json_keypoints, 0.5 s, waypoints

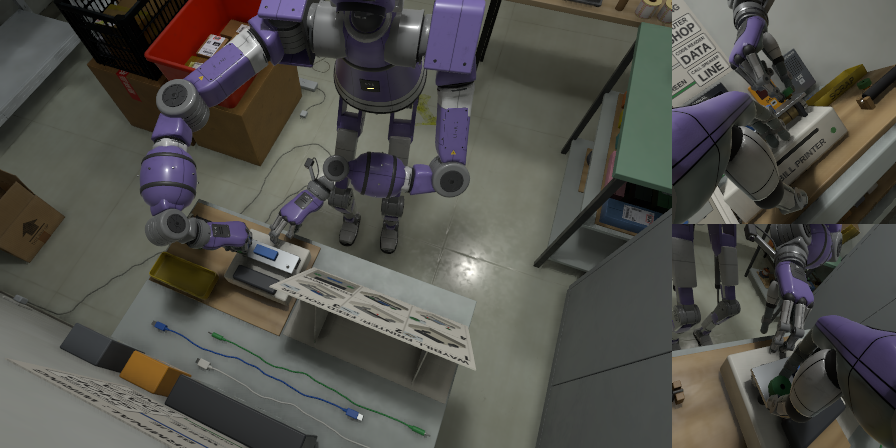R 526 -240 109, 1 2 -100, -48 88 1, 11, tips 16 28 124, 15 65 125, 6 45 63, -10 42 56. L 446 -152 52, 45 -26 -85, -73 44 -52, 60, tips 15 -9 124, 24 -85 126, 6 -84 125, -10 -40 66. Base. Camera 887 152 1086, -43 -15 -89, -22 97 -6
{"right": {"points": [525.3, -241.8, 229.4, 533.8, -253.5, 109.2, 518.8, -226.1, 109.5], "thumb": [15.9, 28.4, 124.3], "index": [15.0, 64.6, 125.3], "middle": [6.3, 44.8, 62.9], "ring": [-9.9, 42.4, 55.9]}, "left": {"points": [392.3, -120.4, 154.6, 416.6, -134.7, 31.2, 475.5, -169.7, 73.0], "thumb": [15.1, -9.2, 124.4], "index": [24.1, -84.7, 125.5], "middle": [5.9, -84.4, 125.0], "ring": [-9.8, -40.3, 66.3]}, "base": [0.0, 0.0, 0.000]}

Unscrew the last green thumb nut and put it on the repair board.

{"right": {"points": [526.6, -240.2, 229.5, 535.0, -246.2, 109.5, 519.4, -233.7, 109.5], "thumb": [14.6, 38.8, 121.5], "index": [17.2, 53.4, 122.3], "middle": [6.3, 44.9, 62.8], "ring": [-9.8, 43.0, 55.9]}, "left": {"points": [394.0, -120.1, 148.8, 421.2, -136.2, 28.5, 470.2, -165.1, 61.3], "thumb": [15.2, -9.3, 124.4], "index": [24.2, -84.5, 125.5], "middle": [6.4, -74.8, 125.0], "ring": [-9.7, -40.6, 66.0]}, "base": [0.0, 0.1, 0.000]}
